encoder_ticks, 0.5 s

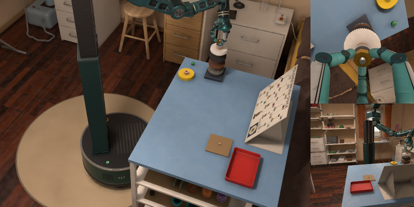R joints -8 54 48 -41 -104 -93, 637 11 254, 0 0 -100, -3 100 0, 31, tips 0 -24 151, 21 12 152, -20 12 151. Torso joints 763. Base. Camera 2 -1736 1545, 10 70 -70, 99 -14 1
1953,2667,2594,1582,869,987,31,0,-24,151,21,12,152,-20,12,151,763,0,0,2048

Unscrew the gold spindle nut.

1992,2509,2927,1820,1104,321,16,0,-9,145,1,0,140,-2,2,141,763,0,0,2048
